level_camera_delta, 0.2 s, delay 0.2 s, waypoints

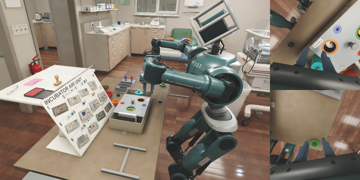R 167 475 1330, 0 100 0, -26 0 96, 39. L 95 509 986, 0 100 0, -95 0 -30, 39. Base. Camera 630, 1 45 89, 100 -2 0

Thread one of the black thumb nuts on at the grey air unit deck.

R500500500500501500500 L541517530501413501500 B500500500
